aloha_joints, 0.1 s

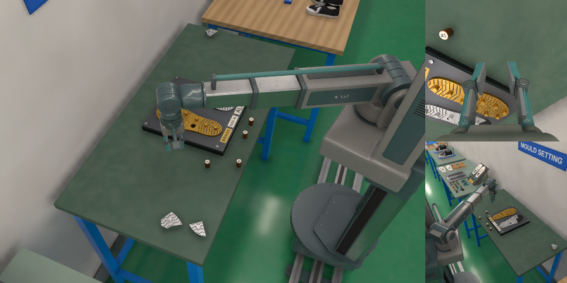R joints -44 94 122 122 -1 -94 -95, 554 491 968, 1 -1 -100, 65 76 0, 33. Torso joints 659. Base. Camera -13 1063 2009, 36 -50 -79, -82 -58 -1
[-0.775, 1.637, 0.122, 0.122, -0.010, -1.634, -1.656, 0.35, 0.659, 0.000, 0.000, 0.000]

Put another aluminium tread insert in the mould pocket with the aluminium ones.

[-0.891, 1.634, 0.133, 0.133, -0.006, -1.632, -1.531, 0.35, 0.659, 0.000, 0.000, 0.000]
